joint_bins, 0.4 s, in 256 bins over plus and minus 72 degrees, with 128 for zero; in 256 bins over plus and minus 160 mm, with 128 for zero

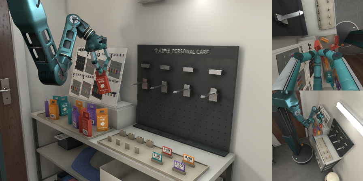R joints -60 17 132 -54 -112 -155, 349 229 296, 22 -11 -97, -97 8 -23, 0, tips 0 -7 151, 9 5 152, -6 4 152. Torso joints 840. Base. Camera 265 -838 427, 22 95 -21, 97 -23 0

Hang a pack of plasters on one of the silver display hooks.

166 131 116 142 128 131 0 128 128 128 128 128 128 128 128 128 128 128 128 128
